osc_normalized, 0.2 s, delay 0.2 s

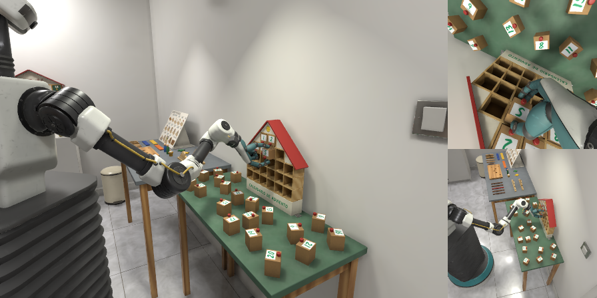R 532 -646 230, 45 -89 -2, -1 2 -100, 48, tips 16 16 124, 24 79 125, 6 79 125, -10 43 59, -22 39 53. Base. Camera -483 -710 506, 94 23 -24, 23 -97 -2

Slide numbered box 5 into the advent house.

[-0.061, 0.070, -0.021, 0.057, 0.049, 0.000, -0.03, 0.000, 0.009, 0.000, 0.000, 0.000, 0.000, 0.000, 0.000, 0.000, 0.000, -0.004, 0.021, -0.003, 0.001, 0.009, 0.000, 0.000, 0.000]
